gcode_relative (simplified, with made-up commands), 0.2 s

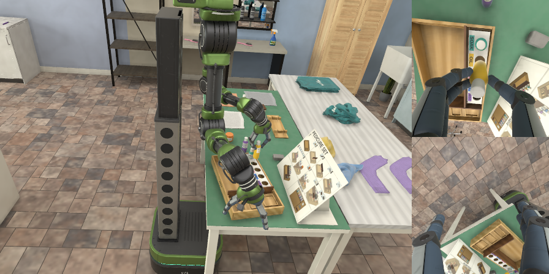R 207 -620 1076, 0 0 -100, -88 47 0, 126, tips 0 -75 146, 12 74 147, -12 74 147. L 356 -62 994, -2 0 -100, 98 20 -2, 23, tips 0 20 145, 12 -21 146, -12 -20 147. Base. Camera 10 -1308 1866, 4 83 -56, 100 -1 7

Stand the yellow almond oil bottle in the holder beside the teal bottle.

T2 G91 G1 X0.1 Y0.0 Z-15.9 A0.1 B0.1 C-0.3 S8.7
